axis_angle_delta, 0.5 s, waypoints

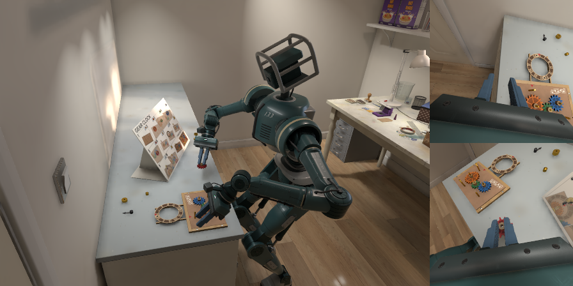R 408 -5 89, 34 61 -72, 87 -49 0, 13. L 490 394 115, 65 -7 -76, -10 -100 0, 32. Base. Camera 619 1128 836, -20 -85 -49, -97 22 2

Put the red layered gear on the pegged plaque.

right position: 0.3 15.6 -0.6; rotation: 0.00 -0.01 1.00 21.9; gripper: 0.0
left rotation: -0.76 -0.30 -0.58 0.1
base: 0.0 0.0 0.0
